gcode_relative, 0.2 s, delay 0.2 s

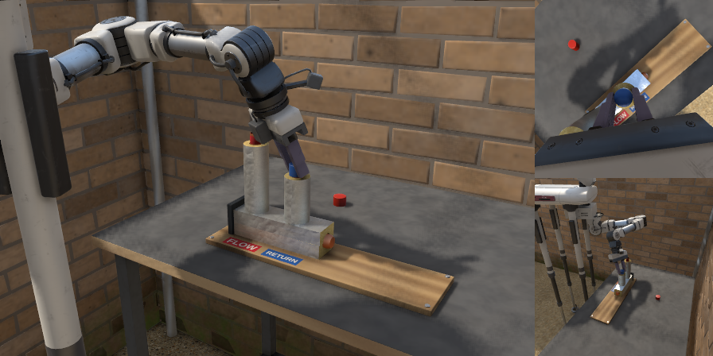R 463 -426 170, 24 -31 -92, -79 -61 0, 29. Base. Camera -423 -567 483, 92 20 -35, 21 -98 -2

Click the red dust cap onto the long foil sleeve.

G91 G1 X0.0 Y0.0 Z0.0 A0.0 B0.0 C0.0 S49.0
